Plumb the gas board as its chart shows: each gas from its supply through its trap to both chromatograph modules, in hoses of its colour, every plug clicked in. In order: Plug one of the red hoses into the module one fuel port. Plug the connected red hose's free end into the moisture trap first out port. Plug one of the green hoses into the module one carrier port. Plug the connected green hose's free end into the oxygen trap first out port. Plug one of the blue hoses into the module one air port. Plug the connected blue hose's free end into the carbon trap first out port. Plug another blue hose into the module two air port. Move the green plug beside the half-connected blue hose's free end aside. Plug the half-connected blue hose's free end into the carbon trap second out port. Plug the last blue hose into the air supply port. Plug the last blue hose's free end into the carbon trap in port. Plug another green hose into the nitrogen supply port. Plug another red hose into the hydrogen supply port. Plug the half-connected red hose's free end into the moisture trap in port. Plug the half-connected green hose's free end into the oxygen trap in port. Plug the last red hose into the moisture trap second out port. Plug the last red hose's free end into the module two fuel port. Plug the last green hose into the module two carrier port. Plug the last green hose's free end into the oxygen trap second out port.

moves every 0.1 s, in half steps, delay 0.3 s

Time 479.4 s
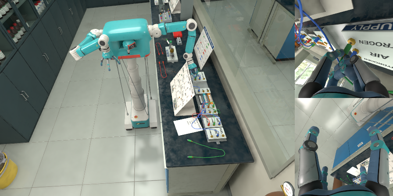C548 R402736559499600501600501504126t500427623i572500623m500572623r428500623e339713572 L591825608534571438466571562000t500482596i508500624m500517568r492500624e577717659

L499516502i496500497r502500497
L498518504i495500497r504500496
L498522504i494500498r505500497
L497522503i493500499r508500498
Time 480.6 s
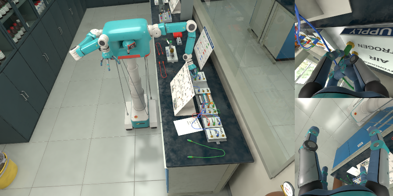C548 R402736559499600501600501504126t500427623i572500623m500572623r428500623e339714572 L591827608534571438466571562000t500483596i508500624m500516568r492500624e577720659

Li498500497r503500499
Lr505500498
Li495500495r506500497
Li494500496r508500496
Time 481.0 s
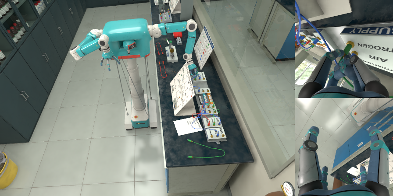C548 R402736559499600501600501504126t500427623i572500623m500572623r428500623e339713572 L591827608534571438466570563000t500482596i508500623m500517568r492500624e577719659

Li492500496r509500495
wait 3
Li499500501r502500499
Li498500501r503500498
Li496500501r504500497
Lr506500496
Li510500500r490500500
Li510500500r490500500
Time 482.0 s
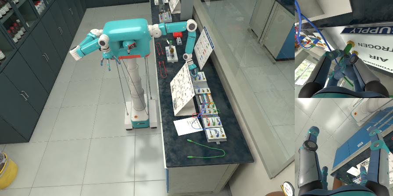C548 R402736559499600501600501504126t500427623i572500623m500572623r428500623e339713572 L590827608534571438466570563000t500482596i508500624m500517568r492500624e577719659

Li510500500r490500499
L500498500i509500499r491500500
Li505500499r496500501
Li502500499r498500501
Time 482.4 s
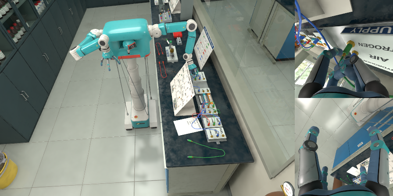C548 R402736559499600501600501504126t500427623i572500623m500572623r428500623e339713572 L591827608534571438466570562000t500482596i516500624m500517568r484500623e577719659

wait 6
L501498503
hold
hold
L499498502
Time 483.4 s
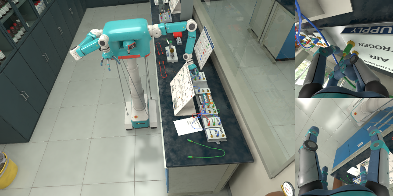C548 R402736559499600501600501504126t500427623i572500623m500572623r428500623e339713572 L591827608534571438466570563000t500483596i520500623m500517568r480500623e577719659

hold
L498494504
L491480516
L486462529
L480452537503500503500
L478448541510502508500
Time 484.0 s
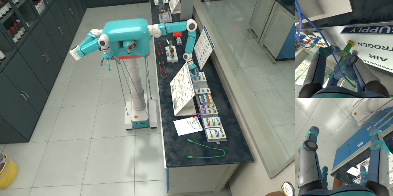C548 R402736559499600501600501504126t500427623i572500623m500572623r428500623e339713572 L590824610534571438466570562000t500482596i520500623m500517568r480500623e577717659

L484452539525504519500
L486458538536506528500
L486466533539510532500
L489472532538512529500
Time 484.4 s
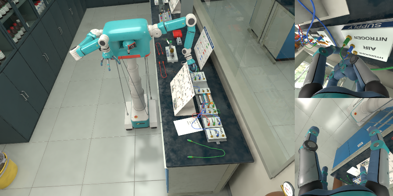C548 R402736559499600501600501504126t500427623i572500623m500572623r428500623e339713572 L586815618527579445462561569000t500482596i520500623m500517568r480500623e574702660

L495480526528510521500
L499488519517504511500
L499492513512504507500
L495492522517508511500e498510540
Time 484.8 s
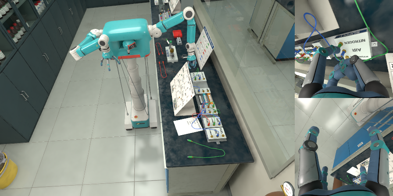C548 R402736559499600501600501504126t500427623i572500623m500572623r428500623e339713572 L583809625507594467458533585000t500483596i520500623m500517568r480500623e569690662

L489492537528514521500e499510534
L482496549539520525500e503510508
L476508562544522525500
L471526570545524521500
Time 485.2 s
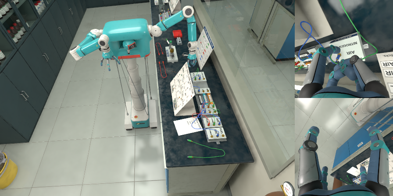C548 R402736559499600501600501504126t500427623i572500623m500572623r428500623e339713572 L581808633494599486462511592000t500482596i520500623m500517568r480500623e569691670

L466542575543524516500
L459550576541522511500
L447548575539520506500
L436538569534516501500
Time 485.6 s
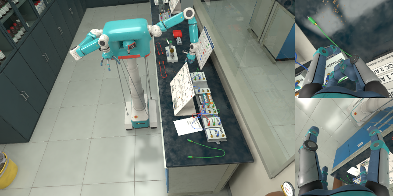C548 R402736559499600501600501504126t500427623i572500623m500572623r428500623e339713572 L575814647481597517477479595000t500482596i520500623m500517568r480500623e572696665

L429526561529514497500
L423516554526512496500
L416508549523508497500
L412502543521506496500
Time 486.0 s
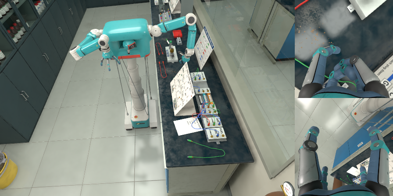C548 R402736559499600501600501504126t500427623i572500623m500572623r428500623e339713572 L560823664484587546490452587000t500482596i520500623m500517568r480500623e575706658

L409496540519506495500
L410496538519504497500
L410498538517502496500
L410506538517502496500
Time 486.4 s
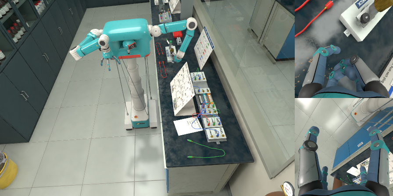C548 R402736559499600501600501504126t500427623i572500623m500572623r428500623e339713572 L543824673489580558493441580000t500482596i520500623m500517568r480500623e577715654

L414518540517502496500e491600455
L426528536512502497500
L446538531
L465542526
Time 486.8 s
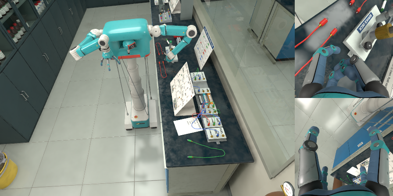C548 R402736559499600501600501504126t500427623i572500623m500572623r428500623e339714572 L523826681492573568493431572000t500483596i520500623m500517568r480500623e576733646

L481540520
L493530512
hold
hold
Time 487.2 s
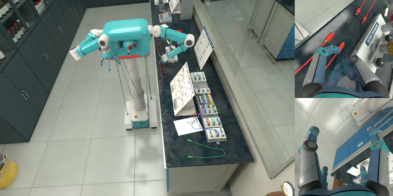C548 R402736559499600501600501504126t500427623i572500623m500572623r428500623e339714572 L515835687493571570492430571000t500482596i520500623m500517568r480500623e572749643

hold
L500498500
L499502502
L500506506500498500500
L500512511
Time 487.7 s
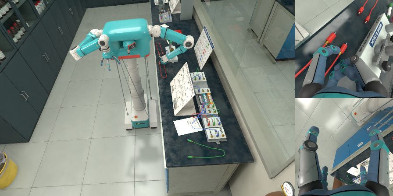C548 R402736559499600501600501504126t500427623i572500623m500572623r428500623e339714572 L515837687492571570492430571000t500483596i520500623m500517568r480500623e572750643

L501520509500498500500
L500524504500498500500
L499522502
L499516502
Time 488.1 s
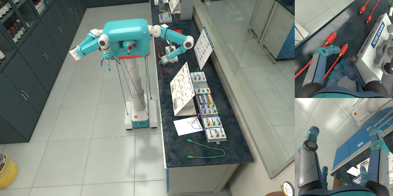C548 R402736559499600501600501504126t500427623i572500623m500572623r428500623e339714572 L515840689492571570491430570000t500482596i520500623m500517568r480500623e571752644

hold
hold
Li501500500r501500500
L499498502
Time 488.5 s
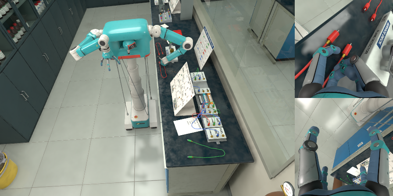C548 R402736559499600501600501504126t500427623i572500623m500572623r428500623e339714572 L514843689491571570491429570000t500483596i520500623m500517568r480500623e570755644

hold
Lr501500500
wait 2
Li490500501r505500500
Lr510500500
Li490500500
L502498501i490500499
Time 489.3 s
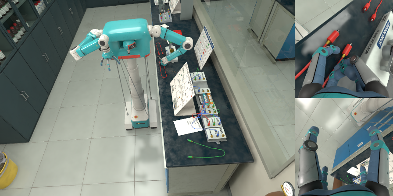C548 R402736559499600501600501504126t500427623i572500623m500572623r428500623e339714572 L514843689491571570491429570000t500482596i519500624m500517568r481500623e570755644

Li490500499
Li490500498
Li491500497r502500500
Li492500495
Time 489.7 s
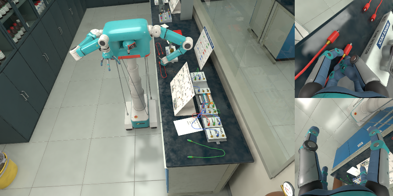C548 R402736559499600501600501504126t500427623i572500623m500572623r428500623e339714572 L514843689491571570491430570000t500483596i508500624m500517568r489500624e570755644

Li496500496
Li502500498r504500499
Li506500499
Li506500499
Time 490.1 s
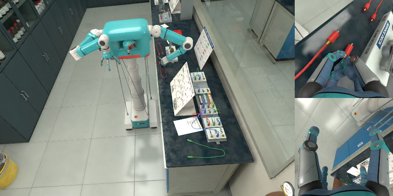C548 R402736559499600501600501504126t500427623i572500623m500572623r428500623e339714572 L514843689491571570491430570000t500482596i504500623m500517568r488500625e570755644

Li505500500
Li507500501r503500500
Li504500501r499500500
Li502500501r497500500
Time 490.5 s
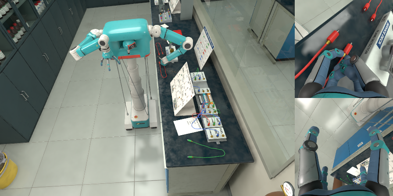C548 R402736559499600501600501504126t500427623i572500623m500572623r428500623e339714572 L514843689491571570491430570000t500482596i511500622m500517568r491500624e570755644

Lr495500499
hold
hold
hold
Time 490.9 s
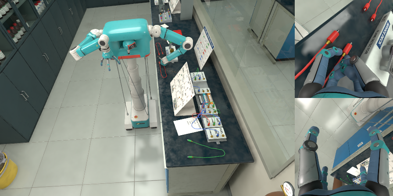C548 R402736559499600501600501504126t500427623i572500623m500572623r428500623e339714572 L514843689491571570491430570000t500483596i514500623m500517568r490500624e570755644

hold
hold
hold
L501498503
L502498505
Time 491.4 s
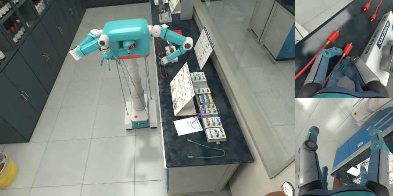C548 R402736559499600501600501504126t500427623i572500623m500572623r428500623e339714572 L514843689491571570491430570000t500482596i514500623m500517568r487500623e570755644

hold
hold
hold
Li493500500r506500500
hold
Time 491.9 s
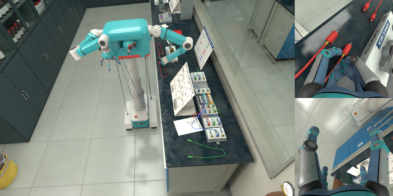C548 R402736559499600501600501504126t500427623i572500623m500572623r428500623e339714572 L515843690491571570491430570000t500483596i514500623m500517568r487500623e570755644

hold
hold
Li495500498r504500499
Li494500497r506500498
Li492500496r508500497
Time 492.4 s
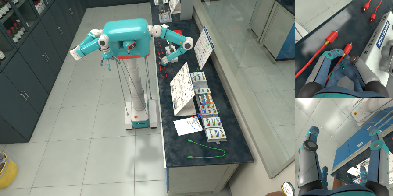C548 R402736559499600501600501504126t500427623i572500623m500572623r428500623e339714572 L515843690491571570491430570000t500482596i509500624m500517568r491500624e570755644

Li491500495r509500496
Li490500495r510500495
Li488500494r510500494
hold
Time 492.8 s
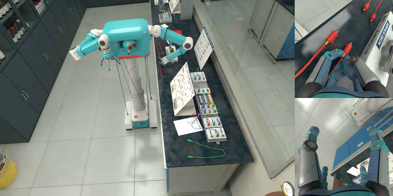C548 R402736559499600501600501504126t500427623i572500623m500572623r428500623e339714572 L515843690491571570491430570000t500483596i508500624m500517568r492500624e570755644

hold
L500492500
L500482500
L501470503
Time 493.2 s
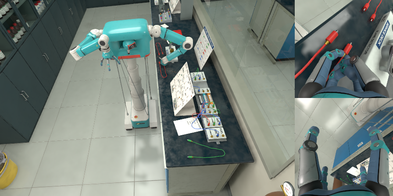C548 R402736559499600501600501504126t500427623i572500623m500572623r428500623e339714572 L515843690491571570491430570000t500482596i508500624m500517568r492500624e570755644

L499466502
L499476502
hold
hold
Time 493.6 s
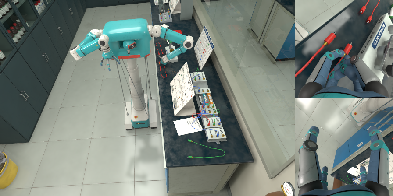C548 R402736559499600501600501504126t500427623i572500623m500572623r428500623e339714572 L515838690491571570491430570000t500483596i508500624m500517568r492500624e572751645

hold
L500482500
L502466501501500498500
L507468499501500487500
L515478495499502476500
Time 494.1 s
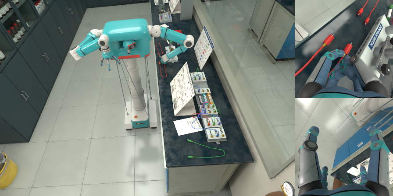C548 R402736559499600501600501504126t500427623i572500623m500572623r428500623e339714572 L515836690491571570491430570000t500482596i508500624m500517568r492500624e573749645

L534484486499506467500
L554486479498510462500
L574490473495512465500
L583492468493514471500e508466492
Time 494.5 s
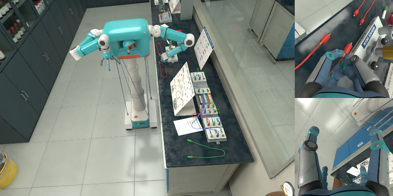C548 R402736559499600501600501504126t500427623i572500623m500572623r428500623e339714572 L519830688504572570481432571000t500482596i508500624m500517568r492500624e573747645

L585490462489514476500e509456495
L586486456484516480500
L583482448481518488500
L577478441479518493500
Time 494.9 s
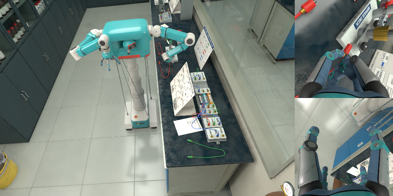C548 R402736559499600501600501504126t500427623i572500623m500572623r428500623e339713572 L534829682525571565474440576000t500483596i508500624m500516568r492500624e575740643

L571476439476516496500
L568474437474514500500
L563474433470514505500
L562472431469514507500
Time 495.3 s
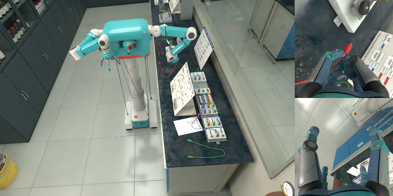C548 R402736559499600501600501504126t500427623i572500623m500572623r428500623e339713572 L553825669538577550480454586000t500482596i508500624m500517568r492500624e577724648

L558470435468512508500
L555470441468512510500
L554470444468510510500
L550470447468508510500
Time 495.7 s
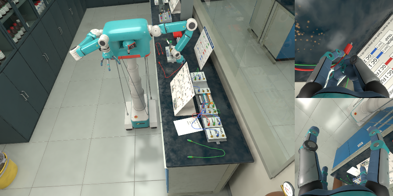C548 R402736559499600501600501504126t500427623i572500623m500572623r428500623e339713572 L567819654540587528490474596000t500483596i508500624m500516568r492500624e575707657

L550468449467508512500
L549466451466508514500
L546464457467508512500
L545464460467506512500
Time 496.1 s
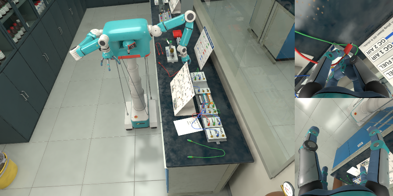C548 R402736559499600501600501504126t500427623i572500623m500572623r428500623e339713572 L578813640534594503499497600000t500482596i508500624m500517568r492500624e571695665

L544464462469504513500
L546462463469504513500
L548458464467504512500
L548456464467504512500
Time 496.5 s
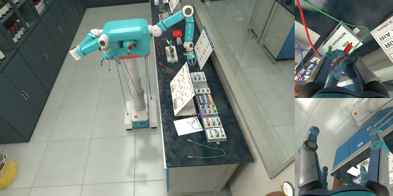C548 R402736559499600501600501504126t500427623i572500623m500572623r428500623e339713572 L588806630524595478503522597000t500482596i508500624m500517568r492500624e567688670

L549458462466504514500e502504496
L551466461463502515500
L549486460463502515500
L546508463464502513500
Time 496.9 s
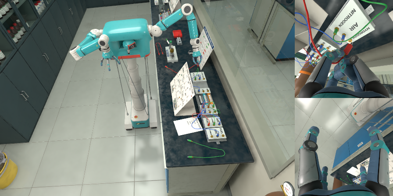C548 R402736559499600501600501504126t500427623i572500623m500572623r428500623e339714572 L600796620512587452503548588000t500483596i507500624m500516568r492500624e566687671

L539538469472500510500
L532564475482500506500
L520574483
L512572492
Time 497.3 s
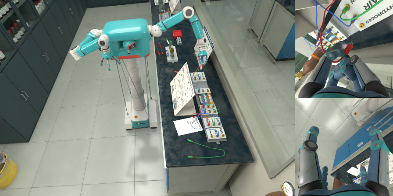C548 R402736559499600501600501504126t500427623i572500623m500572623r428500623e339714572 L609796613504574433498567574000t500482596i507500624m500517568r492500624e572698665

L505560498
L502550501
L501540503
L500530500
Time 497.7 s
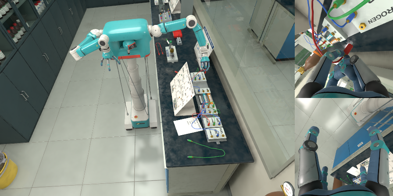C548 R402736559499600501600501504126t500427623i572500623m500572623r428500623e339714572 L613812609502571430497570571000t500483596i507500624m500516568r492500624e576713654

L498516499
L499504502
L499498502
hold
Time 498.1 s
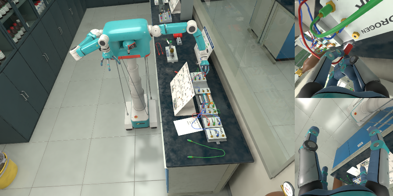C548 R402736559499600501600501504126t500427623i572500623m500572623r428500623e339714572 L613821609503571430497570571000t500482596i507500624m500517568r492500624e577719651

hold
L497502501494500500500
L496506505489500500500
L498510506491500501500
L500508504
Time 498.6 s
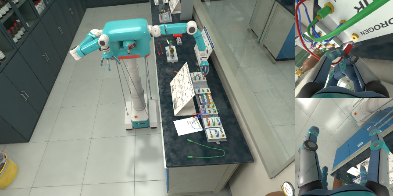C548 R402736559499600501600501504126t500427623i572500623m500572623r428500623e339714572 L613821609503571429497571571000t500482596i507500624m500517568r492500624e577720651

L499504502498500499500
hold
L499498502
hold
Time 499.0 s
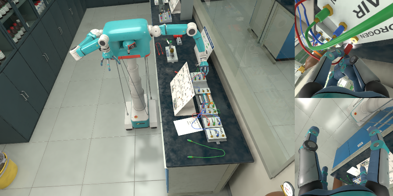C548 R402736559499600501600501504126t500427623i572500623m500572623r428500623e339714572 L613823610503567426497574567000t500483596i507500624m500516568r492500624e577724651

hold
L499500502
L499502502
L501504503
L501506503
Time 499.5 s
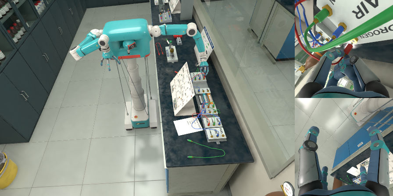C548 R402736559499600501600501504126t500427623i572500623m500572623r428500623e339714572 L613823610503566425497575566000t500482596i507500624m500517568r492500624e577724651

L500506500
L500504500i499500499r502500499
Lr503500498
L499502502i498500498r504500498
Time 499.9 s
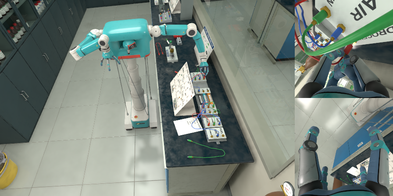C548 R402736559499600501600501504126t500427623i572500623m500572623r428500623e339714572 L613825610503566425497575566000t500483596i507500624m500516568r492500624e577725650

Li496500497r505500497
Li494500496r506500497
Li492500496r507500496
L499504502
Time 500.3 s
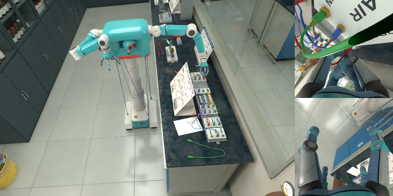C548 R402736559499600501600501504126t500427623i572500623m500572623r428500623e339714572 L613825610503566425497575566000t500482596i509500623m500517568r492500623e577726650

L499508502
L498512504
L498514504i498500500r501500500
L498516504i496500500r502500500
